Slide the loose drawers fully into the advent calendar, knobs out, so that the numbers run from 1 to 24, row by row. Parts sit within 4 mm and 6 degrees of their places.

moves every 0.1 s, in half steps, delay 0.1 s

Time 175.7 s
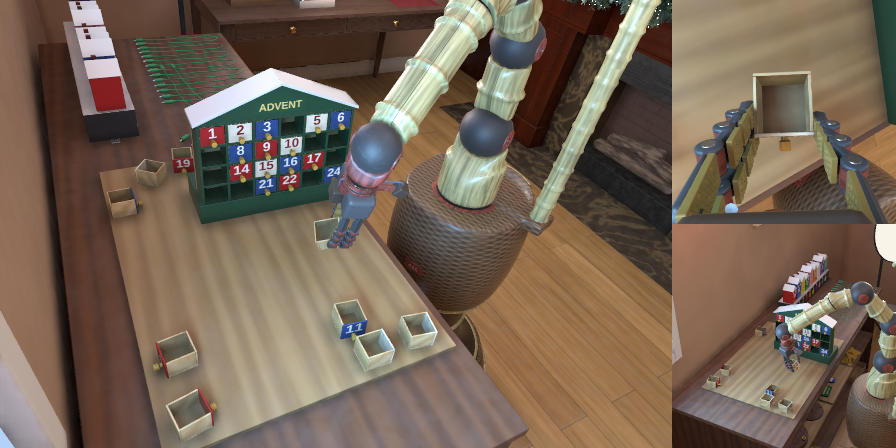C541 R517666442487593535493464593049e582548487

R495508569497570545500
R494506575494570548500
R494506578494568548500
R489506584491566547500
R486506587490560546500
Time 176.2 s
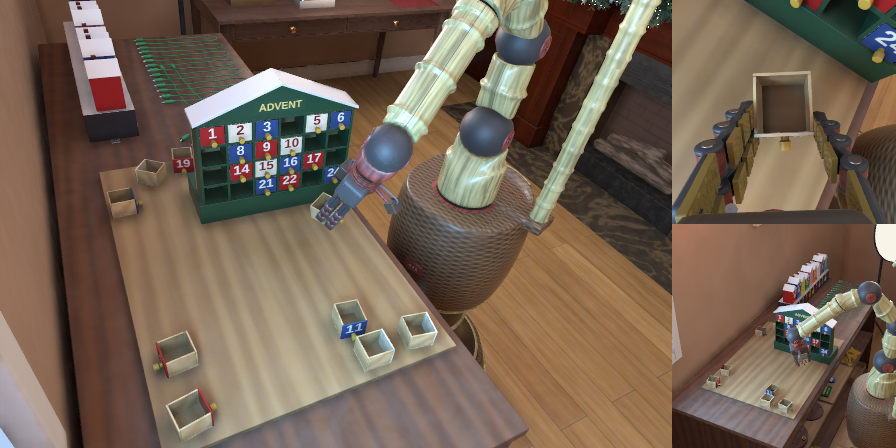C541 R516669460475586543560479577049e587547494

R480504586492546536500
R477500575495530524500
R481498555497514512500
R487496533
R495498514
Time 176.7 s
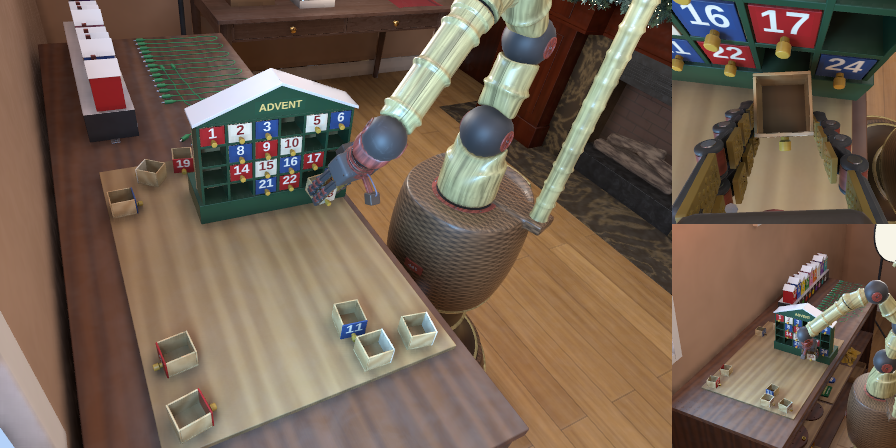C541 R511670478468582547583499556049e590547502

hold
hold
hold
R501496504
R499496508
R496498511
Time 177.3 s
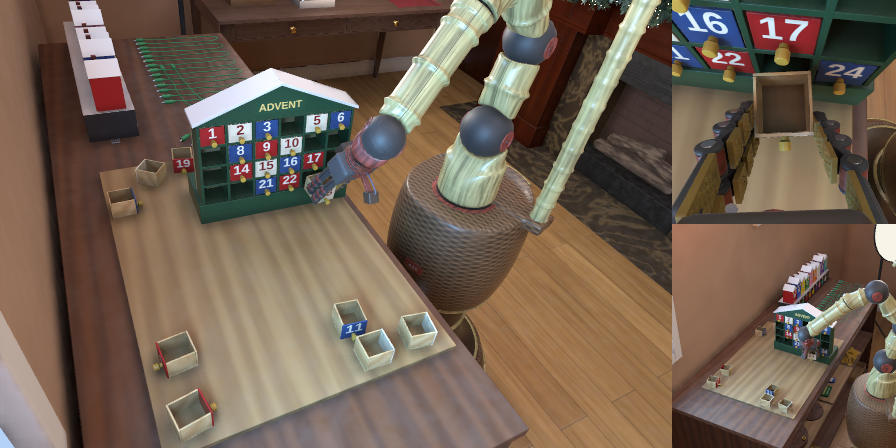C541 R510670478468582547582499557049e590547503

R494500512498502501500
R497500512
R501502512
R503502510
R500500510496504498500
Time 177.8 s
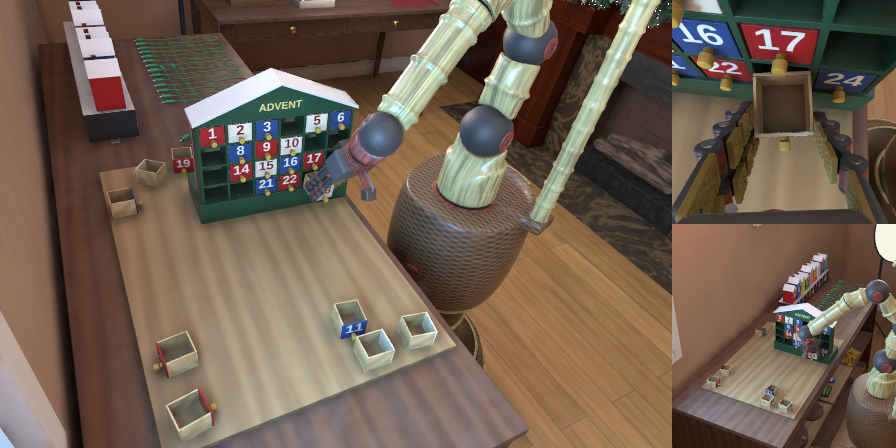C541 R509670481468582547583500556049e590547504

R496496511494508495500
R493496513494510495500
R493496513494508495500
R494496512494508495500
R494494512494508495500
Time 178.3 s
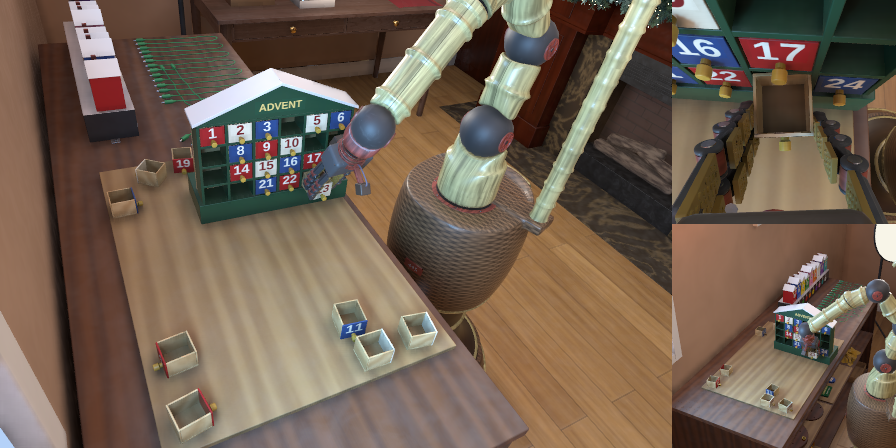C541 R508670482472585544585500552049e590546505

R494494512495508496500
R494494512495508496500
R494494512495508496500
R494494512493508498500
R494496512493506498500
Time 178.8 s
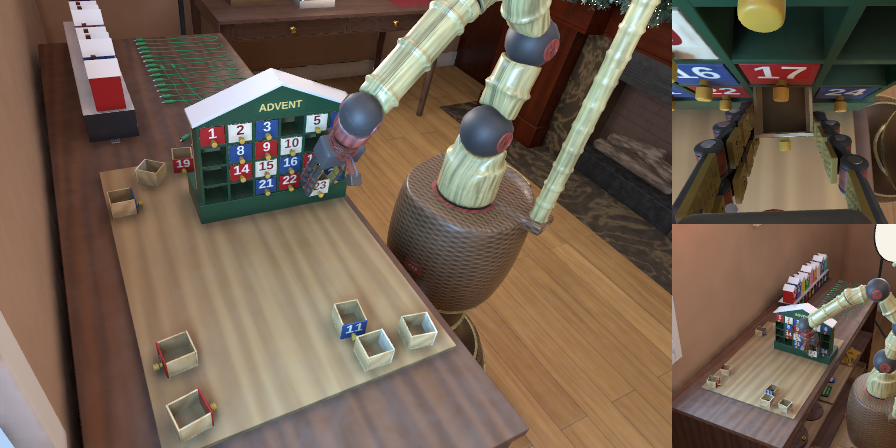C541 R506669484478589541589500546049e589546506

R495494509495506496500
hold
R498496504500502500500
hold
hold
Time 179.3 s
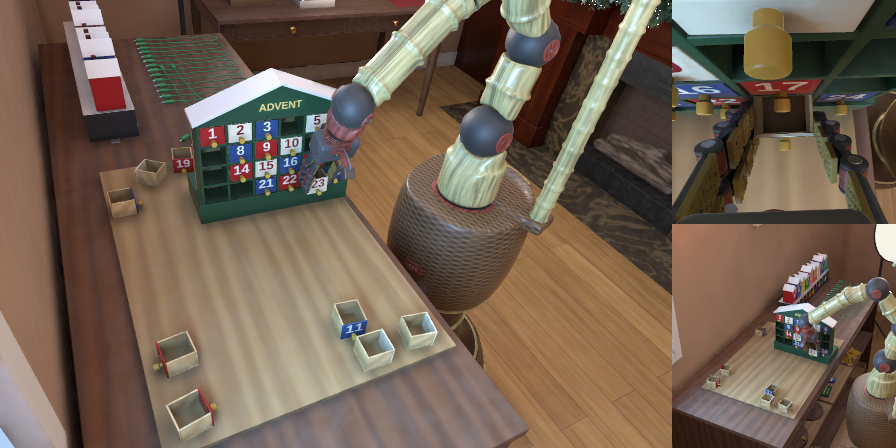C541 R505668485482590539590500543049e588546507

R500498503500500500500
hold
hold
hold
R500498503500500500510
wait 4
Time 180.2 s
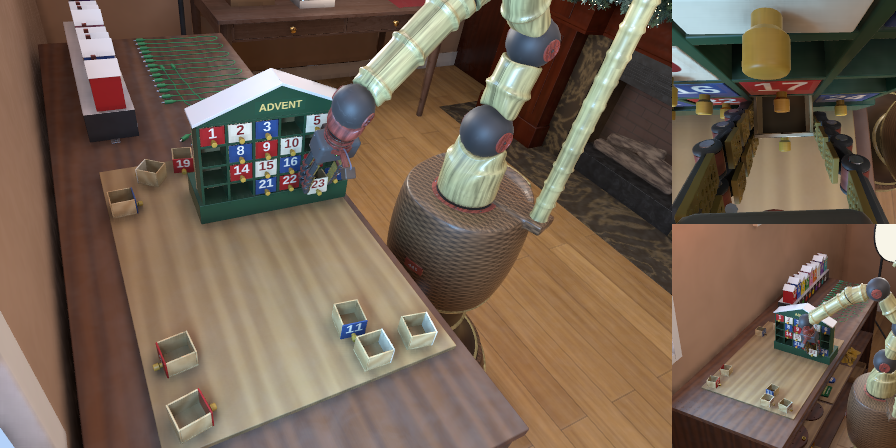C541 R505669486481590538590500544053e588546507

hold
R504496495500502500500
R511496481
R517496467
R523498457
